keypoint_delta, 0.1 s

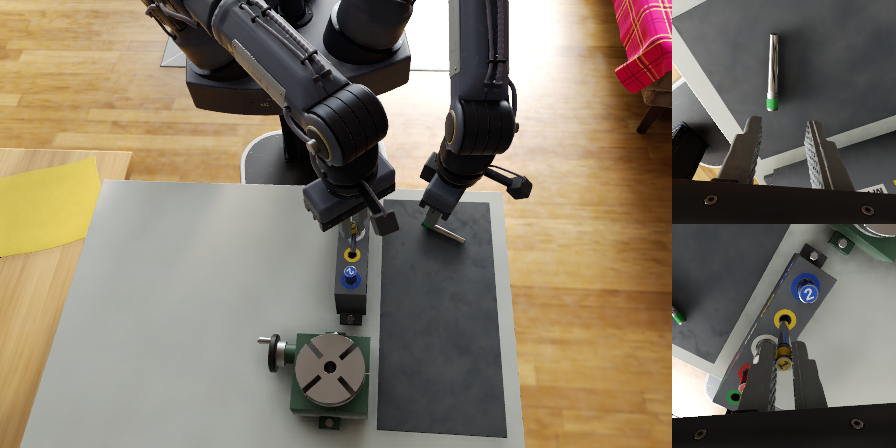R -10 694 377, 0 100 0, -84 0 -54, 11. L 128 785 455, -12 99 5, -53 -2 -85, 33. Camera 874, -4 88 48, 100 5 0

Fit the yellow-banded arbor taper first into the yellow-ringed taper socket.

R499511499490499495509499507 L500529509527502489525501491
